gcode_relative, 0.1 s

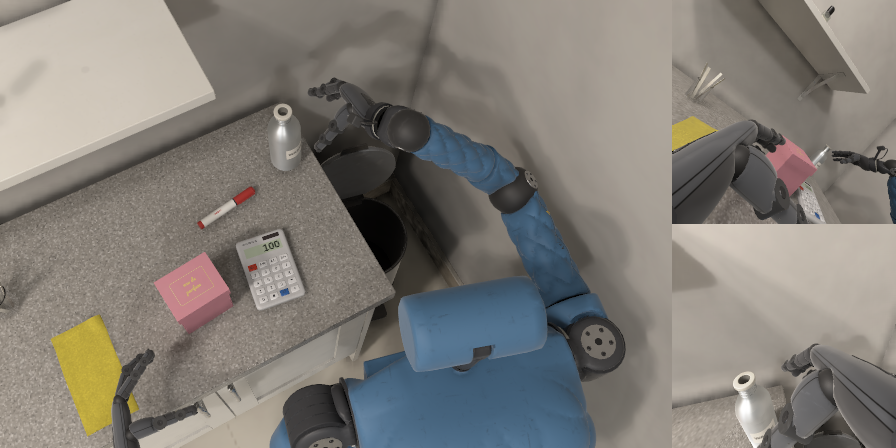R 678 111 1035, 16 67 -73, 98 -22 1, 96, tips 17 -13 122, 29 101 125, 6 107 125, -18 107 121. L 269 482 976, 45 -89 -11, -89 -44 -12, 96, tips 17 13 122, 29 -106 123, 6 -107 125, -18 -107 121. Camera 26 297 2154, 36 -13 -92, -26 -96 4

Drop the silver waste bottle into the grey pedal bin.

T1 G91 G1 X2.7 Y8.1 Z-9.2 A0.1 B0.1 C0.0 S96.0
